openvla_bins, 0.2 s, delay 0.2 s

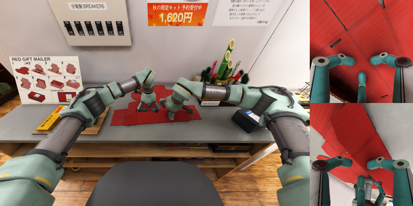R 83 41 636, -13 40 91, -88 37 -29, 42, tips 0 -31 133, 22 11 128, -27 15 132. L -36 44 695, 0 73 68, 0 -68 73, 39, tips 0 31 130, 23 -12 129, -24 -12 129. Base. Head 0 42. Camera 497, 0 -74 -67

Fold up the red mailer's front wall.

128 139 105 118 127 126 83 128 128 128 129 129 129 128 128 128 128 128 128 128 128 128 81 128 128 128 128 128 128 128 128 128 128 128 128 128 128
